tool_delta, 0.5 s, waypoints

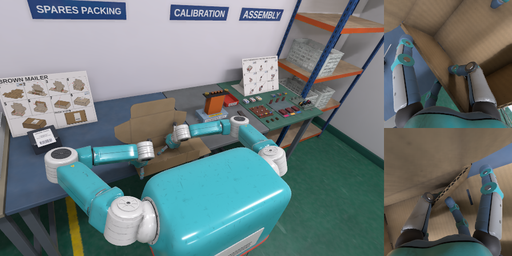R -18 856 884, -31 84 44, 74 50 -45, 0, tips 0 -11 124, 76 0 122, 0 1 120, -76 0 122. L -160 831 716, -27 85 44, 86 0 51, 2, tips 0 9 118, 80 0 120, 0 -7 118, -78 0 120. Base. Camera 1663, 9 63 78, 99 -14 0

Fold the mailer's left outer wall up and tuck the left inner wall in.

R498508511499500499500t500531476i501500500m500470471r500500500 L496502508500495496498t500495498i496500502m500514493r502500501 B500500500
